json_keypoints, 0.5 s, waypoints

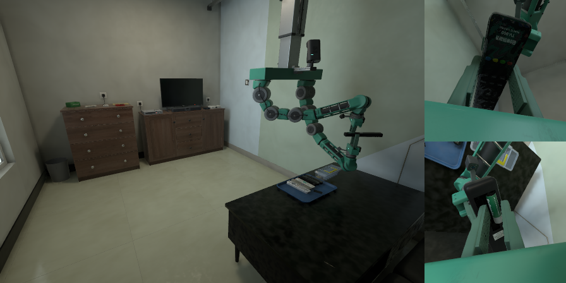R 445 209 925, -23 34 -91, -67 62 40, 20. L 469 219 924, 0 0 100, 71 -71 0, 44. Base. Camera 1189 -1225 1279, -86 41 -31, 43 90 0
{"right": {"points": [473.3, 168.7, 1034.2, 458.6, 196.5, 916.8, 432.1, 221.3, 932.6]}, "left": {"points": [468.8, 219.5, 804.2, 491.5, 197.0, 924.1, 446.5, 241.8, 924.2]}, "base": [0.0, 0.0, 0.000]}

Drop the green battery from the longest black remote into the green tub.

{"right": {"points": [474.9, 168.9, 1027.2, 455.8, 200.8, 912.2, 436.3, 219.0, 924.2]}, "left": {"points": [468.7, 219.9, 804.5, 482.9, 205.7, 924.4, 454.8, 233.7, 924.5]}}
